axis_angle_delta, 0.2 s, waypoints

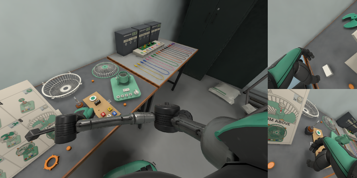R 379 124 64, 0 -2 -100, 100 -1 0, 30, tips 15 24 124, 24 70 125, 6 69 126, -10 40 66, -22 39 60. L 296 762 163, 0 0 -100, -92 -40 0, 62, tips 15 -8 124, 24 -86 126, 6 -85 125, -10 -40 66, -21 -40 59. Base. Camera 120 -24 529, 65 -23 -72, -30 -95 3

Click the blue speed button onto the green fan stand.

right position: 0.0 0.0 -0.8; rotation: 0.99 -0.03 0.16 0.3; gripper: 3.1; thumb: 0.0 0.0 0.0; index: 0.0 0.0 0.0; middle: 0.0 0.0 0.0; ring: 0.0 0.0 0.0; little: 0.0 0.0 0.0
left position: 0.0 -0.1 0.1; gripper: 6.2; thumb: 0.0 0.0 0.0; index: 0.0 0.0 0.0; middle: 0.0 0.0 0.0; ring: 0.0 0.0 0.0; little: 0.0 0.0 0.0
